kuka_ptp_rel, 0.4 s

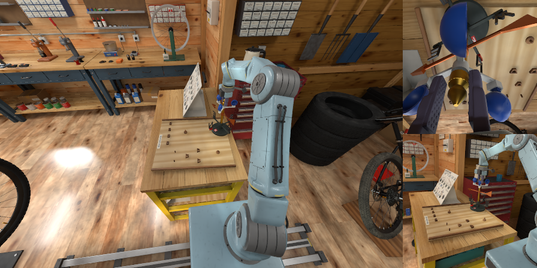R joints 15 41 21 73 -38 82 -116, 661 -41 247, 0 -1 -100, -99 -15 0, 29. Torso joints 583. Base. Camera 19 176 709, 67 -8 -74, -11 -99 0

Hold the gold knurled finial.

PTP_REL {A1 1.70, A2 0.59, A3 2.70, A4 -0.30, A5 -2.21, A6 0.53, A7 -14.50}
